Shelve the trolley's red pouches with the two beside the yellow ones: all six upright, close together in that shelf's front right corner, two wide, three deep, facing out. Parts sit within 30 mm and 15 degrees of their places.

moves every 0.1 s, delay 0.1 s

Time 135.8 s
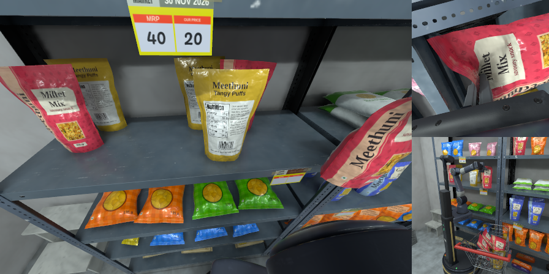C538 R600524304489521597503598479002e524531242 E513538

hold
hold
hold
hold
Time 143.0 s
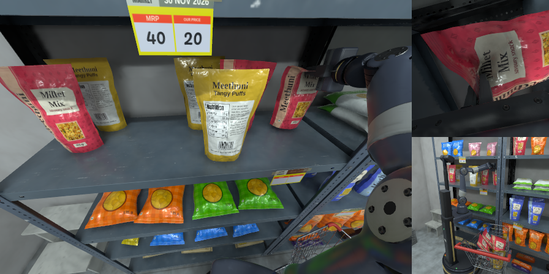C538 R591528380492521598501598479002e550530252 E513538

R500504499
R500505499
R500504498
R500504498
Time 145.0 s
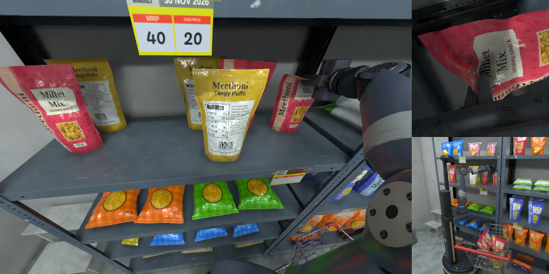C538 R591534379492520598501598480002e550530251 E513538

hold
hold
hold
hold
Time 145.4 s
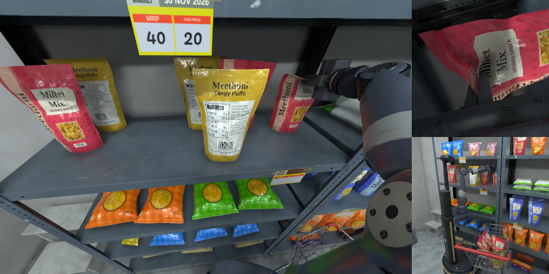C538 R591534379492520598501598480002e550530251 E513538

hold
hold
hold
hold
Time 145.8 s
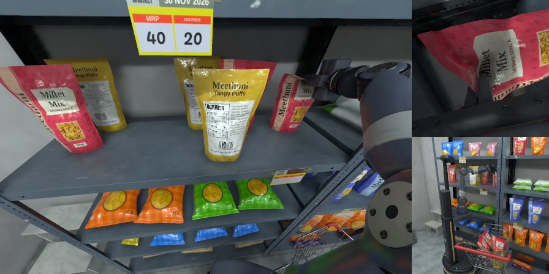C538 R591534379492520598501598480002e550530251 E513538

hold
hold
hold
hold
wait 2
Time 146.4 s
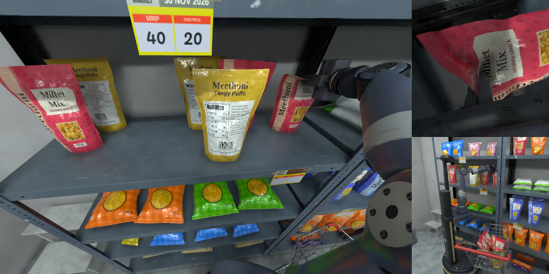C538 R591534379492520598501598480002e550530251 E513538

hold
R500499501499500500500
R500500503498500499500
R500500505497500499500
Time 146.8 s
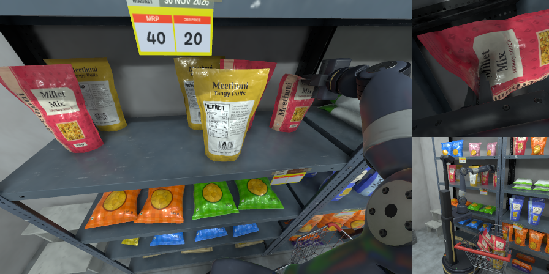C538 R590534380492522597502598478002e550530251 E513538

R501500505497500500500
R501501504497500500500
R500501504497500500500
R500501504497500500500
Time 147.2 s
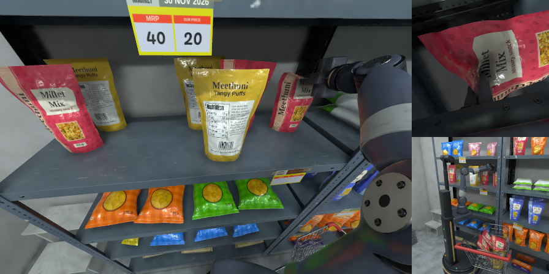C538 R591535382492526596502596474002e551530254 E513538

R500500504497500499500
R500498503
R500495501500500500540
R500494500501500501540
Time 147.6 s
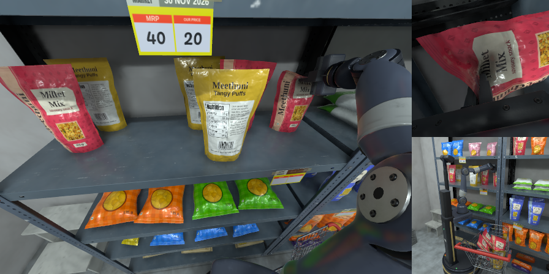C538 R590535384492530595503595470003e552530256 E513538

R500493500502500500540
R500493500502500500540
R500493500502500500540
R500494500502500500536
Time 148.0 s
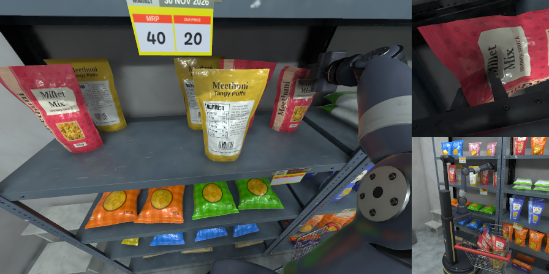C538 R590532384492528596502596473039e552530256 E513538

R500494499
R500493499501500500500
R500494499502500500500
R500494500
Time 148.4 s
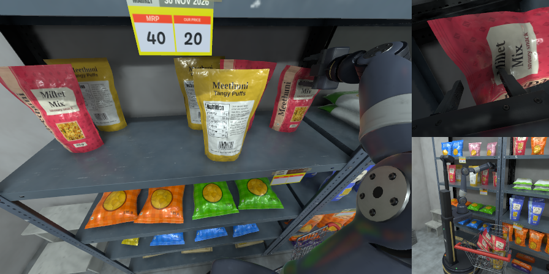C538 R590529384492526596502597475071e552530256 E513538

R500494500501500500500
R500496499501500500500
hold
R501503495
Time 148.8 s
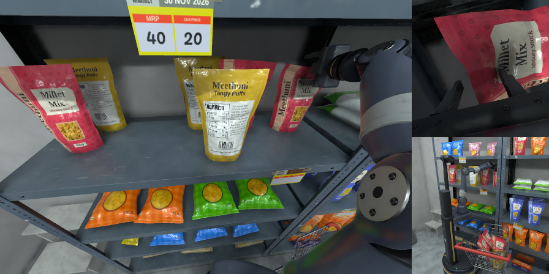C538 R590528384492524597502597476071e552530256 E513538

R501507492
R501509489
R501509488
R501509487
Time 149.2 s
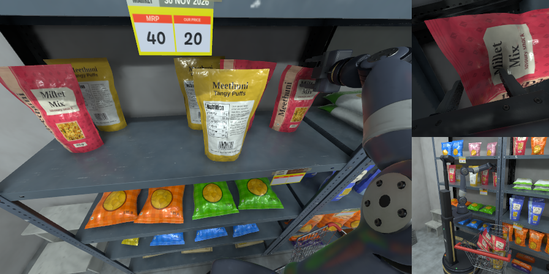C538 R591531381492524597502597476071e551530254 E513538

R501508485
R502508481
R502507477
R502506475
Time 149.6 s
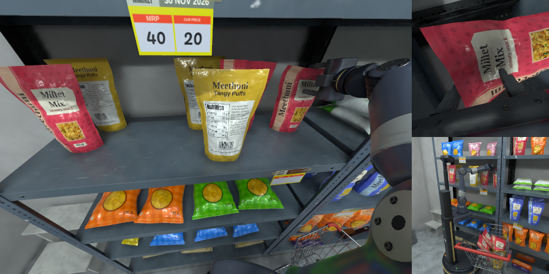C538 R591535372492523597502597477071e547529247 E513538

R501505476
R501503485
R501501495
hold
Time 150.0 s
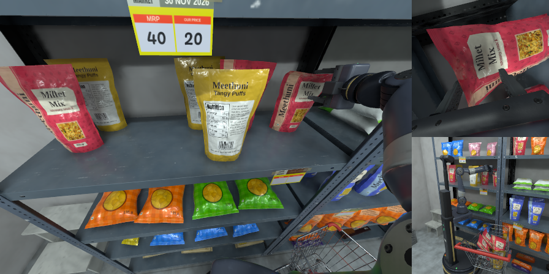C538 R592536366492523597502597477071e544529243 E513538

hold
hold
R500500499
hold
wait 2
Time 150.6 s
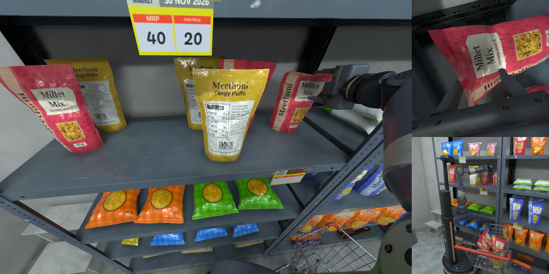C538 R592536366492524597502597476071e544529242 E513538

hold
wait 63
R502500485
R503499470501500500535
R501495464503499497500
